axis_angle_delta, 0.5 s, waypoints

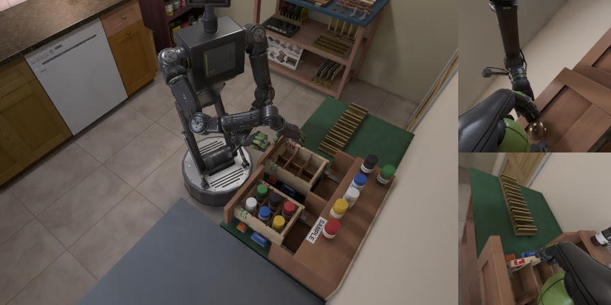R 533 99 161, 0 -1 -100, 39 92 -1, 96, tips 16 -11 123, 21 106 124, 4 106 125, -13 107 122, -28 104 102. L 479 41 87, 91 41 0, -9 20 -98, 37, tips 15 -21 124, 23 -73 125, 6 -73 125, -10 -40 66, -22 -39 60. Base. Camera 1153 -557 1213, -53 30 -79, 50 86 -1

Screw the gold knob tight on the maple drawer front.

right position: 0.0 0.0 -0.3; rotation: 0.97 -0.22 0.04 0.6; thumb: 0.0 0.4 0.1; index: 0.0 0.0 0.0; ring: 0.0 0.0 0.0
left position: -0.1 -0.2 0.0; rotation: -0.91 -0.42 0.01 26.1; gripper: 3.7; thumb: 0.0 0.0 0.0; index: 0.0 0.0 0.0; middle: 0.0 0.0 0.0; ring: 0.0 0.0 -0.1; little: 0.1 0.0 -0.1
base: 0.0 0.0 0.0
